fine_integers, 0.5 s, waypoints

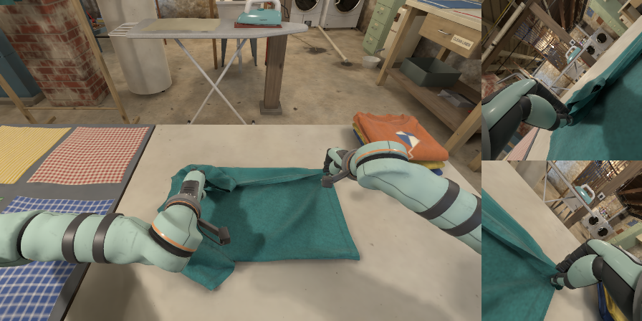R 616 -224 26, 18 1 -98, 98 0 18, 0, tips 12 33 105, 17 43 106, 3 40 106. L 560 91 38, 55 0 -84, -84 0 -55, 0, tips 11 -32 105, 14 -43 106, 4 -41 105. Base. Head 0 28. Camera 225 0 452, 72 0 -70, 0 -100 0
61595,-22424,2599,21288,21345,1962,0,1206,3335,10526,1683,4273,10564,306,3977,10633,56030,9139,3817,-18913,18905,-5620,0,1130,-3187,10501,1442,-4325,10557,351,-4132,10521,0,0,0,4,4974

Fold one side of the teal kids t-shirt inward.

61045,-22511,2430,21287,21345,1962,2754,1265,1969,10412,1744,5986,10538,367,5849,10523,56032,9147,3818,-18912,18903,-5619,0,1449,-5049,9797,1598,-3073,10080,432,-3583,10258,-3,-12,0,3,4967
